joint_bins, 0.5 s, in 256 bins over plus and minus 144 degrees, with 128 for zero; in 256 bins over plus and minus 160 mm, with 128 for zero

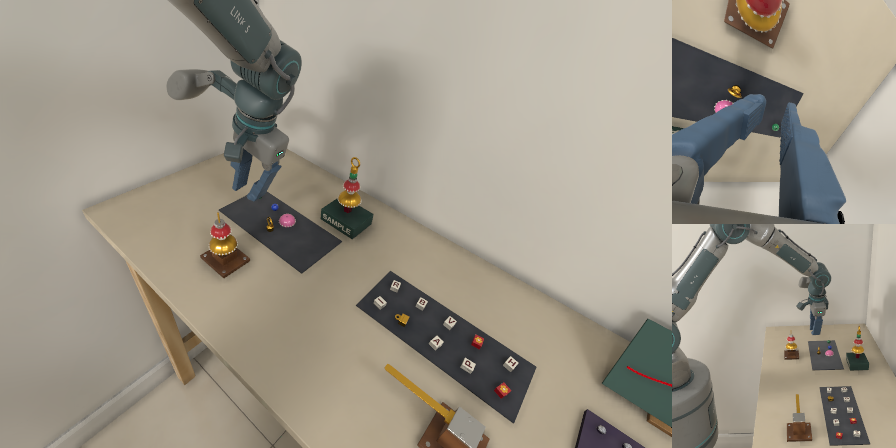R joints -14 35 93 20 50 2, 597 212 94, -1 27 -96, 2 96 27, 24. Torso joints 81. Camera 192 -191 503, 67 32 -66, 51 -86 10

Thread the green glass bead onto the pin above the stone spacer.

125 133 126 123 115 169 69 128
